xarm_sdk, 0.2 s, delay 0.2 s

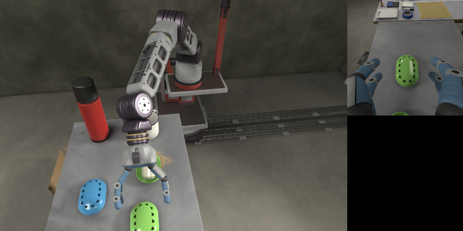R 1137 -271 94, 71 0 -71, 1 -100 0, 110, tips 18 -63 147, 18 63 146, -18 63 146, -18 -63 147. Base. Camera 1449 -222 685, -73 8 -68, 12 99 -1
arm.set_servo_cartesian([1136.7, -271.0, 94.2, 179.9, -45.1, 0.4])
arm.set_gripper_position(738)
arm.move_thumb(18.4, -62.7, 146.9)
arm.move_index(18.4, 62.8, 146.4)
arm.move_middle(-18.4, 62.8, 146.4)
arm.move_ring(-18.4, -62.9, 146.7)
base.move(0.0, 0.0, 0.0)

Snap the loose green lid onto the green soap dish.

arm.set_servo_cartesian([1173.2, -275.5, 73.8, 179.8, -45.5, 0.4])
arm.set_gripper_position(736)
arm.move_index(18.4, 62.6, 145.9)
arm.move_middle(-18.4, 62.6, 145.9)
arm.move_ring(-18.4, -62.8, 146.8)
base.move(0.1, 0.1, 0.0)
